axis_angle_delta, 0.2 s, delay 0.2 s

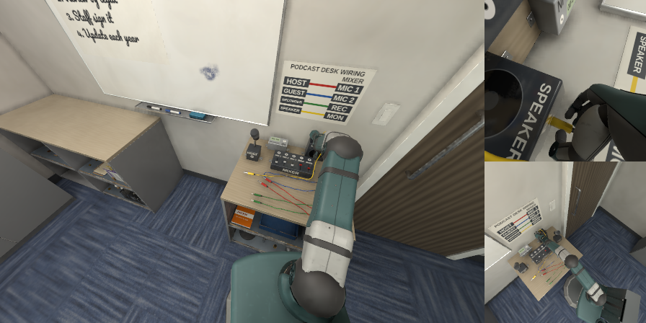R 798 -338 151, 41 -79 -45, 89 45 2, 12, tips 18 27 107, 17 66 107, 6 43 73. Base. Camera 20 171 790, 67 -1 -74, -2 -100 0

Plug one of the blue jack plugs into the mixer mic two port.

position: -5.9 1.7 -0.2; rotation: 0.90 0.18 -0.39 11.1; gripper: 1.3; thumb: 0.0 0.0 0.0; index: 0.0 0.0 0.0; middle: 0.0 0.1 0.2
base: 0.0 0.0 0.0
